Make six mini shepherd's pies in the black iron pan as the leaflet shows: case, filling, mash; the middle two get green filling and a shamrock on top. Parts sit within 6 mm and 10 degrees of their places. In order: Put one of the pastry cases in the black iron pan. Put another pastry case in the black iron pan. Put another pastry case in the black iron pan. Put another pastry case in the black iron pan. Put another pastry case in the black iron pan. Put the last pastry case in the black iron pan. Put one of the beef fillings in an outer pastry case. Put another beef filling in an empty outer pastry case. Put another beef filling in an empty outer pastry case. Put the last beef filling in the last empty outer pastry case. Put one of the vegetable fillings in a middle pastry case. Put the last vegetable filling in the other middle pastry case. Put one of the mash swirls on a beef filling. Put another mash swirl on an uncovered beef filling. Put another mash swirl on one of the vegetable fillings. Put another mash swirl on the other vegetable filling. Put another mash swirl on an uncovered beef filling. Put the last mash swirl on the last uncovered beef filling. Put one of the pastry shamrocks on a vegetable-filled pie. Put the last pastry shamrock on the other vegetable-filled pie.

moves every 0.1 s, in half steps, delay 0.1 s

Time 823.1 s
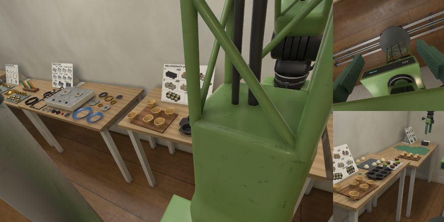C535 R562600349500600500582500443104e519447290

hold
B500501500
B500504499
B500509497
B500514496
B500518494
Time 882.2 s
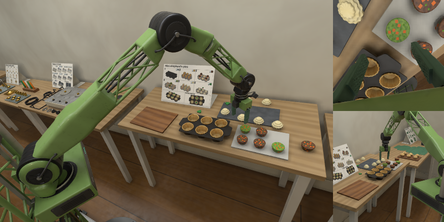C535 R578680453500600500543500410084e500538420

B527456500
B523462500
B518470499
B513478499
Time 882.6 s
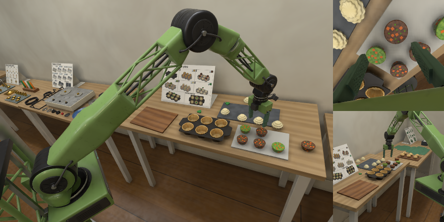C535 R595680444500600500543500410084e517538411

B509486500
hold
hold
hold
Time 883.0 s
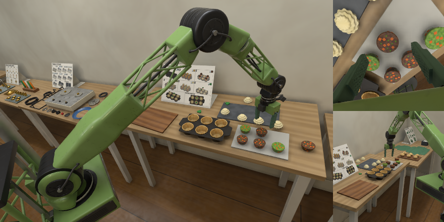C535 R599680442500600500543500410084e521538409

hold
hold
hold
hold
hold
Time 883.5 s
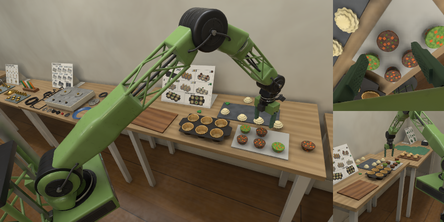C535 R599680442500600500543500410084e521538409

R499536501500500500488
R497568503
R497576503
R499556501
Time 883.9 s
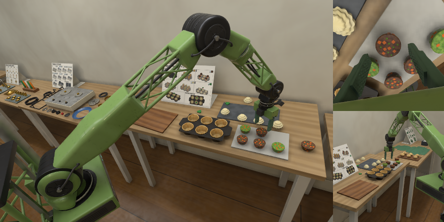C535 R599691443500600500543500410072e524545411

R499538499
R500532500
R500516500
hold
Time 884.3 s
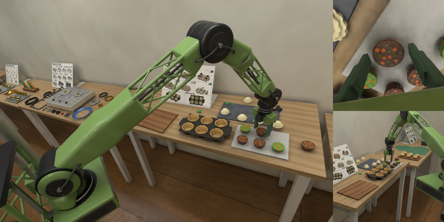C535 R599697442500600500543500410072e526549412

hold
hold
R500500500500500500477
hold
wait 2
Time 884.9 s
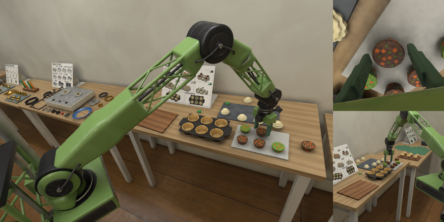C535 R599697442500600500543500410058e526549412

hold
hold
R499488501
R496468502500500500490
